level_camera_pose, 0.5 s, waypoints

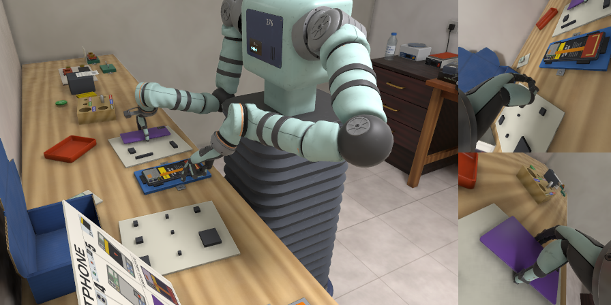R -306 567 1165, 0 100 1, -43 0 90, 75, tips 13 -4 105, 18 83 105, 3 84 106. L -68 511 769, 0 100 0, 100 0 -3, 0, tips 27 -66 80, 24 -92 102, 5 -34 54. Base. Camera 585, 0 49 87, 100 1 0
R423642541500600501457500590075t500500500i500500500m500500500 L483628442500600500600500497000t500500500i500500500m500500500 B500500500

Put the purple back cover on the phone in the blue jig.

R424642541500600500457500590060t501515501i500490502m500495500
